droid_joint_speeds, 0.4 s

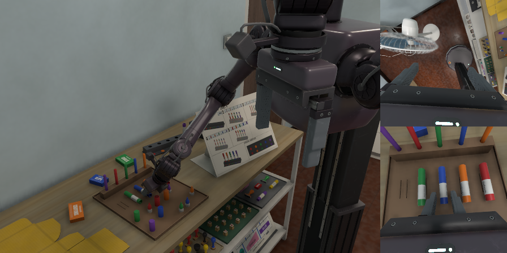R joints 14 40 -52 77 -1 -68 111, 472 -365 832, 30 -52 -80, -87 -50 0, 31. L joints -2 144 19 105 -84 55 119, 397 345 1416, 0 0 -100, 0 -100 0, 110. Torso joints 922. Base. Camera 670 701 1647, -30 -84 -44, -94 34 -1

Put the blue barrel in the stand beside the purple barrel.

[0.04, -0.02, -0.08, -0.07, 0.05, 0.02, 0.01, 1.00, 0.01, 0.00, 0.00, 0.00, 0.00, 0.00, 0.00, 0.00, 0.000, 0.000, 0.000, 0.000]
